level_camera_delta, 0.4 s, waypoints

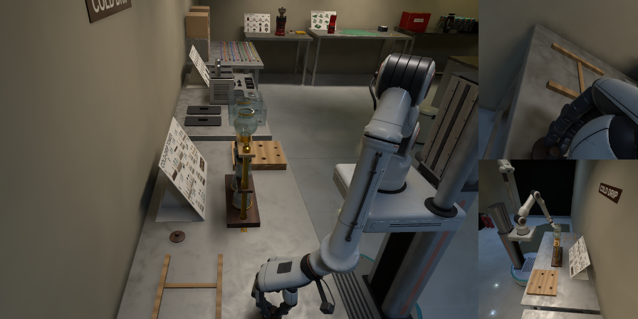R 117 806 499, 0 100 0, -96 0 28, 9, tips 22 48 177, 34 78 178, 9 79 178, -14 57 94, -30 56 84. Base. Camera 840, 2 53 85, 100 -3 0

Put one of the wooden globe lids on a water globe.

R500489501500500500491t501512497i499495497m500494497r500500493l501501493
